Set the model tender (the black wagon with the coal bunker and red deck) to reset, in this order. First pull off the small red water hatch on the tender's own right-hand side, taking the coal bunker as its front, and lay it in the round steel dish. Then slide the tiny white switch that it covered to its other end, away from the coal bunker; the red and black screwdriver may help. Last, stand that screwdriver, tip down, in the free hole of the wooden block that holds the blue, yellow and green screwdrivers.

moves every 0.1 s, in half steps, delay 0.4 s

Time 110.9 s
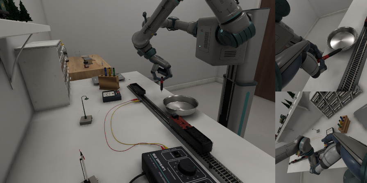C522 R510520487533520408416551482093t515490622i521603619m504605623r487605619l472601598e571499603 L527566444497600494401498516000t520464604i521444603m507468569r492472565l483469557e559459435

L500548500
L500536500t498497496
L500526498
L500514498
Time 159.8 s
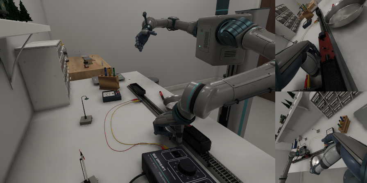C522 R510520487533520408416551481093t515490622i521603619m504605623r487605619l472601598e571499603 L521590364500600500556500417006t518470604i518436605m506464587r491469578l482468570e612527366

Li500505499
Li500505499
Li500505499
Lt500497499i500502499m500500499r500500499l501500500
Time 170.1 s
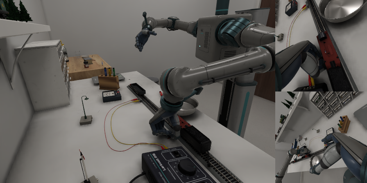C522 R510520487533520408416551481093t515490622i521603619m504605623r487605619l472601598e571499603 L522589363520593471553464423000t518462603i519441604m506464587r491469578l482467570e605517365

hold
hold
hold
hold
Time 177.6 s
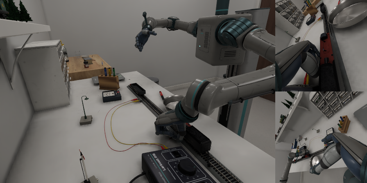C522 R510520487533520408416551481093t515490622i521603619m504605623r487605619l472601598e571499603 L521589364500600500566500425000t518465604i518439604m506464587r491469578l482467570e616531367

L500506500
L500500500
Li500499501
hold
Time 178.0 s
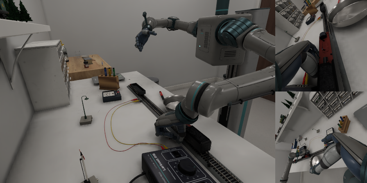C522 R510520487533520408416551481093t515490622i521603619m504605623r487605619l472601598e571499603 L521590364500600500566500425000t518465604i519439604m506464587r491469578l482467570e616531367

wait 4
L502502500
hold
Li499499501
L500504500
hold
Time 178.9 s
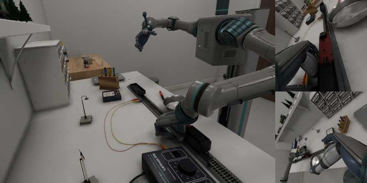C522 R510520487533520408416551481093t515490622i521603619m504605623r487605619l472601598e571499603 L521590364500600500566500425000t518465604i519439604m506464587r491469578l482467570e616531367

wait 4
Lt500495500i500504500
hold
L500502498i501504499
L500502498i501504499
Lt500499500i501504499
L500502500
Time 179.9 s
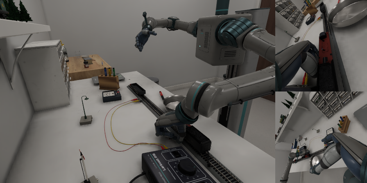C522 R510520487533520408416551481093t515490622i521603619m504605623r487605619l472601598e571499603 L522590364500600500566500425000t518465604i519440604m506464587r491469578l482467570e616531367

Lt500501499i500501499m500500499r500500499l501500500
Lt500499498i500502498m500502496r500501496l501501497
hold
L500502500t500497499i500503499m500502496r500501496l501501496
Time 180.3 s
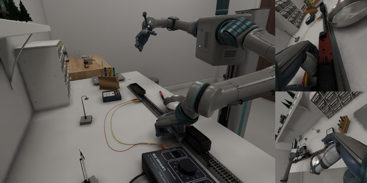C522 R510520487533520408416551481093t515490622i521603619m504605623r487605619l472601598e571499603 L522590364500600500566500425000t518460603i520445603m506464587r491469578l482467570e616531367

L500502500m500502496r500501496l502501496
Lm500502496r500501496
Lm500501496r500501496l501500496
L500504500m500501496r500501496l501500497
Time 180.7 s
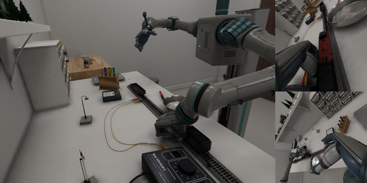C522 R510520487533520408416551481093t515490622i521603619m504605623r487605619l472601598e571499603 L522590364500600500566500425000t518460602i520446602m507466583r491470575l482468567e616531367

Lm500501496r500501496l501500497
Lm500501496r500501496l500500498
hold
hold
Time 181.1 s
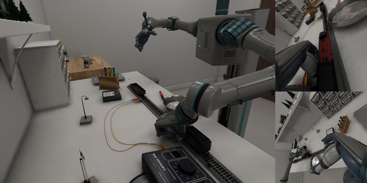C522 R510520487533520408416551481093t515490622i521603619m504605623r487605619l472601598e571499603 L521590364500600500566500425000t517460602i520447602m507467579r492471572l483469562e616531367

Lm500499498r500500497l501500500
L498502500
L496502503
L496502503
L497502505
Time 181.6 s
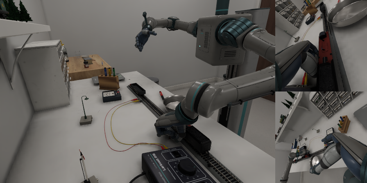C522 R510520487533520408416551481093t515490622i521603619m504605623r487605619l472601598e571499603 L521590364500600500566500425000t517460602i520447602m507468575r492472568l483469559e616531367

L497502505
hold
hold
hold
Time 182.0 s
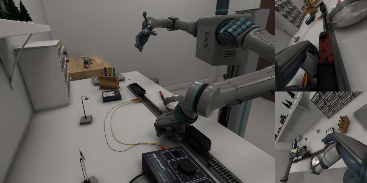C522 R510520487533520408416551481093t515490622i521603619m504605623r487605619l472601598e571499603 L521590364500600500566500425000t517460602i520447602m507467573r492472567l483469559e615531367

hold
hold
L498502500
hold
L496502503
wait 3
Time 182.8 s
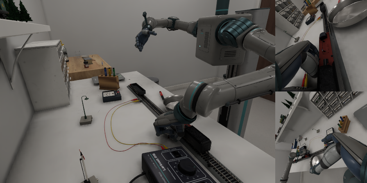C522 R510520487533520408416551481093t515490622i521603619m504605623r487605619l472601598e571499603 L521590365500600500566500425000t517460602i520447602m507467573r492472567l483469559e615530367

hold
hold
hold
L491502508500496500500
L484502513502490500500
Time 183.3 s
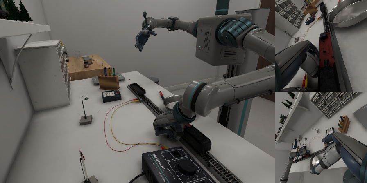C522 R510520487533520408416551481093t515490622i521603619m504605623r487605619l472601598e571499603 L520590365500600500566500425000t517460602i520447602m507467573r492472567l483469559e615530367

L480502516500488500500
L479502518500488500500
L479502518500486500500
L479502518500486500500
L479502518500488500500
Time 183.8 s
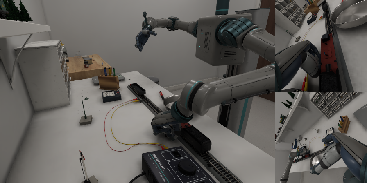C522 R510520487533520408416551481093t515490622i521603619m504605623r487605619l472601598e571499603 L518590367500600500570500429000t517460602i520447602m507467573r492472567l483469559e614530367

L479502518500488500500
L479502518500488500500
L480502516500488500500
L484502513500490502500
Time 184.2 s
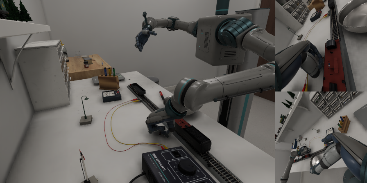C522 R510520487533520408416551481093t515490622i521603619m504605623r487605619l472601598e571499603 L513590371501600500577500436000t517460602i520447602m507467573r492472567l483469559e613530367

L488502510498492502500
hold
L498502500500498500500t501498500i500503498r500499498
hold
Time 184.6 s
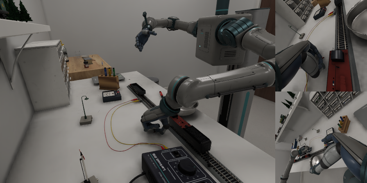C522 R510520487533520408416551481093t515490622i521603619m504605623r487605619l472601598e571499603 L509590375500600501582500443000t517460602i520447602m507467573r492472567l483469559e611529366

hold
hold
L500498500
L500496500
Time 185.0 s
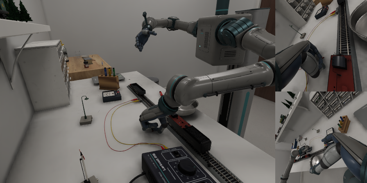C522 R510520487533520408416551481093t515490622i521603619m504605623r487605619l472601598e571499603 L508590375500600500583500445000t518460602i520447602m507467573r492471567l483469559e611529366

L500496500
L500492500t501497499r499500498
L500488500t500497499
L500486500
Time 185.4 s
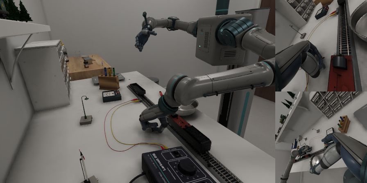C522 R510520487533520408416551481093t515490622i521603619m504605623r487605619l472601598e571499603 L508590375500600500583500445000t518460603i520448601m507467573r492471566l483469559e611529366

L500486500i500502499
hold
hold
L500500500
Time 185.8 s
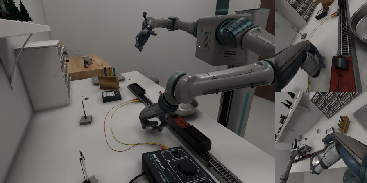C522 R510520487533520408416551481093t515490622i521603619m504605623r487605619l472601598e571499603 L508588375500600500583500445000t518459603i520449601m507467573r492471566l483469559e611529367

hold
L500498500500502500500l500500501
L498498500500510498500t500501501i499497501m500500503r500499501l500500502
L498498500501518496500t499509501i498488503m500499508r500500505l500499505
L498498500501526496500t499513500i497484504m500499509r500498510l500499510e466452492
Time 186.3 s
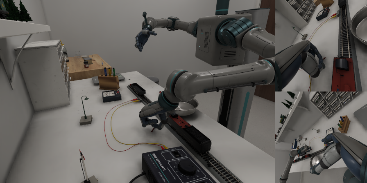C522 R510520487533520408416551481093t515490622i521603619m504605623r487605619l472601598e571499603 L508587375500600500583500445000t518459604i520448601m507467573r492471566l483469559e611529366

L498496502501532496500t499514500i498484503m499497510l500499507
L500496500501534496500t500509501r499498506
L498492498501536496500t500505500m500499503l500499502
L498496500501536494500m500499502l500499502
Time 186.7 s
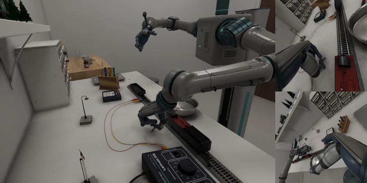C522 R510520487533520408416551481093t515490622i521603619m504605623r487605619l472601598e571499603 L508586375502600500577499437000t517463604i519442603m507467578r492471570l482469561e609526366

L497496505503536493500r500500501l500499503
L497496505503536493500
L498496502501536496500
L498498502501538496500l500500501
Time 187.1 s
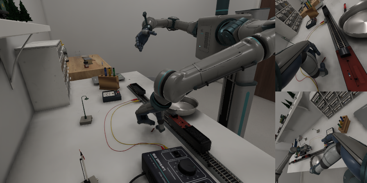C522 R510520487533520408416551481093t515490622i521603619m504605623r487605619l472601598e571499603 L508585375506600500555496417013t517475604i517429606m506465586r491469577l482468568e593505367

L498498502501538494500l500500501
L497500505501536494500
L498502502501536494500
L500502502501536494500
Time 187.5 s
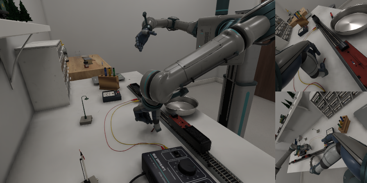C522 R510520487533520408416551482093t515490622i521603619m504605623r487605619l472601598e571499603 L508584376510599499529496405014t517475604i517429606m506464586r491469579l482467570e581500371

L498502502501536494500
L498504502501536494500
L498504502501536494500
L498504502501536494500
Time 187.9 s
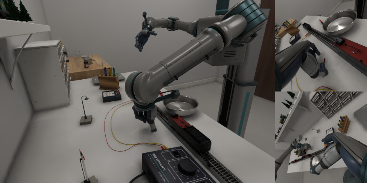C522 R510520487533520408416551482093t515490622i521603619m504605623r487605619l472601598e571499603 L508585376514599497502496400014t517475604i517429606m506464586r491469579l482468570e570500376

L500504502501534494500
L500502502501530496500
L498502502501526496500
L498502502499522496500
